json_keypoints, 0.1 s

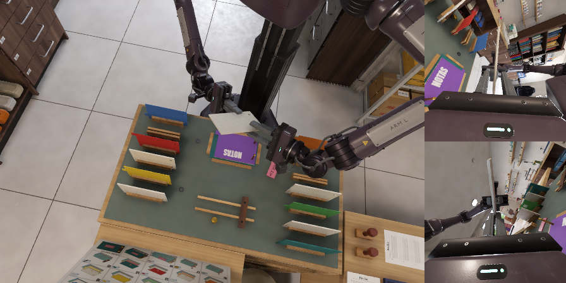R 334 119 173, 23 90 37, 44 24 -87, 3. L 368 200 213, 4 -97 -25, -43 -24 87, 26. Base. Camera 770 323 988, -34 -22 -91, -65 76 6
{"right": {"points": [306.6, 11.0, 129.0, 329.5, 116.1, 183.3, 339.4, 121.7, 163.5]}, "left": {"points": [362.4, 315.6, 243.3, 357.7, 193.9, 233.2, 377.7, 205.2, 193.2]}, "base": [0.0, 0.0, 0.000]}

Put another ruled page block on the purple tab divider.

{"right": {"points": [303.5, 5.6, 124.9, 328.3, 110.6, 178.3, 337.0, 115.5, 160.9]}, "left": {"points": [361.6, 338.6, 251.4, 355.9, 217.2, 238.3, 376.5, 229.3, 198.8]}, "base": [0.0, -0.1, 0.000]}
